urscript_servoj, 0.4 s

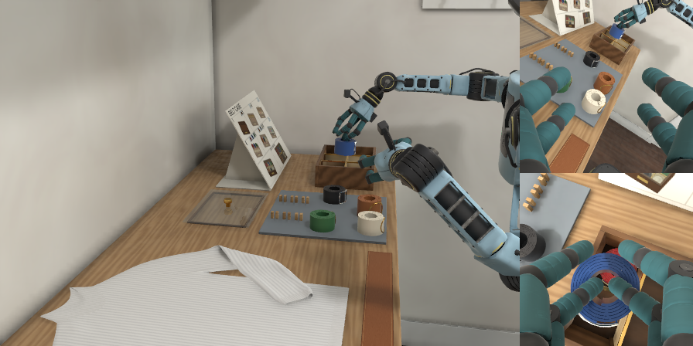R joints 71 72 -70 90 -84 53 -108, 599 -355 178, 55 33 -76, 52 -86 0, 20, tips 19 -18 131, 19 18 131, -19 10 129, -19 -11 129. L joints -7 25 41 130 -71 91 -109, 373 247 280, 42 -89 -20, -79 -46 41, 59, tips 19 38 131, 19 -38 131, -19 -38 131, -19 38 131. Torso joints 728. Base. Camera 200 1466 629, 34 -89 -30, -94 -35 0
servoj([1.2424, 1.2625, -1.2246, 1.5759, -1.4723, 0.9243, -1.8830]) # right
rq_move(210) # right
set_thumb([0.019, -0.018, 0.131]) # right
set_index([0.019, 0.018, 0.131]) # right
set_middle([-0.019, 0.010, 0.129]) # right
set_ring([-0.019, -0.011, 0.129]) # right
servoj([-0.1252, 0.4358, 0.7069, 2.2684, -1.2337, 1.5930, -1.9060]) # left
rq_move(120) # left
set_thumb([0.019, 0.038, 0.131]) # left
set_index([0.019, -0.038, 0.131]) # left
set_middle([-0.019, -0.038, 0.131]) # left
set_ring([-0.019, 0.038, 0.131]) # left
set_torso([0.728])
set_base([0.000, 0.000, 0.0000])

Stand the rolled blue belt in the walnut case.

servoj([1.2779, 1.1163, -1.2425, 1.1617, -1.4141, 0.9320, -2.0788]) # right
set_middle([-0.019, 0.062, 0.130]) # right
set_ring([-0.019, -0.061, 0.130]) # right
servoj([-0.1240, 0.4359, 0.7084, 2.2685, -1.2307, 1.5934, -1.9050]) # left
rq_move(119) # left
set_thumb([0.019, 0.037, 0.131]) # left
set_base([0.000, 0.000, -0.0002])
